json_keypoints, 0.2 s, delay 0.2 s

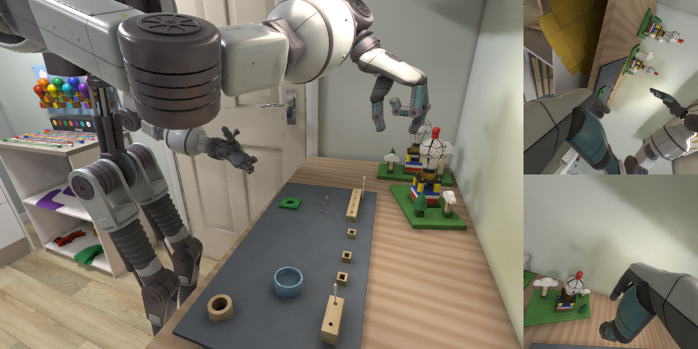R 765 -17 249, 3 -2 -100, 89 -46 4, 30, tips 21 23 154, 22 94 155, 8 54 92. L 318 127 146, 30 -72 62, -69 29 66, 119, tips 21 14 152, 30 -130 154, 6 -130 154. Base. Camera 632 -689 415, -26 88 -40, 96 25 -7
{"right": {"points": [761.4, -14.1, 369.2, 742.5, -5.4, 248.4, 787.2, -28.6, 250.3], "thumb": [20.9, 23.1, 153.7], "index": [21.8, 93.5, 155.0], "middle": [8.4, 54.4, 92.4]}, "left": {"points": [282.9, 214.2, 70.8, 270.4, 147.5, 191.7, 366.4, 107.3, 99.6], "thumb": [21.5, 13.7, 151.9], "index": [29.9, -129.6, 153.6], "middle": [5.8, -130.1, 154.5]}, "base": [0.0, 0.0, 0.000]}

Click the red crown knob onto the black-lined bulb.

{"right": {"points": [719.9, -28.8, 370.3, 700.3, -20.1, 249.5, 745.0, -43.3, 251.2], "thumb": [21.3, 23.6, 153.2], "index": [21.9, 92.8, 154.8], "middle": [8.4, 54.2, 92.1]}, "left": {"points": [283.1, 214.0, 71.0, 270.5, 147.3, 191.9, 366.7, 107.2, 99.9], "thumb": [21.5, 13.5, 151.9]}, "base": [0.0, -0.1, 0.000]}
